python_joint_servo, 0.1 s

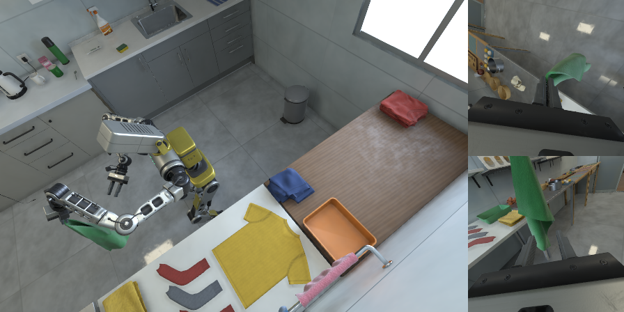R joints 90 59 -119 137 -22 -42 -78, 430 -77 184, 75 61 -25, 63 -78 0, 41. L joints 107 18 -65 74 69 -104 146, 567 94 426, 55 0 -84, -83 -12 -54, 3. Torso joints 374. Base. Camera -34 820 1345, -18 -48 -86, -82 56 -14
right.servo_j([1.566, 1.031, -2.070, 2.398, -0.378, -0.725, -1.353])
right.gripper.move(0.041)
left.servo_j([1.869, 0.316, -1.133, 1.288, 1.211, -1.812, 2.556])
left.gripper.move(0.003)
torso.move(0.374)
base.move(0.000, 0.000, 0.000)

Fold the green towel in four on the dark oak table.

right.servo_j([1.524, 0.923, -2.046, 2.412, -0.336, -0.931, -1.360])
left.servo_j([1.863, 0.282, -1.133, 1.232, 1.177, -1.789, 2.633])
left.gripper.move(0.002)
